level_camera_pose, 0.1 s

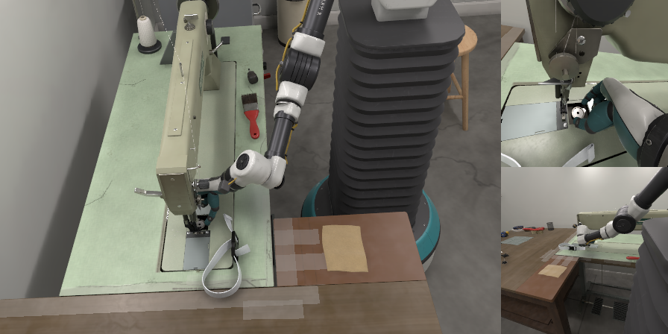R -208 1062 863, -29 91 -31, -86 -11 49, 20, tips 17 21 125, 15 68 126, 7 44 67, -10 42 60, -22 40 54. Camera 1081, -5 71 70, 100 7 0
R448766466471591469414489549020t500500500i500500500m500500500r500500500l500500500

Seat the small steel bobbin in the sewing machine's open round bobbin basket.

R448765466471591469414489549019t499503500i500501500m500500502r500499503l501499502
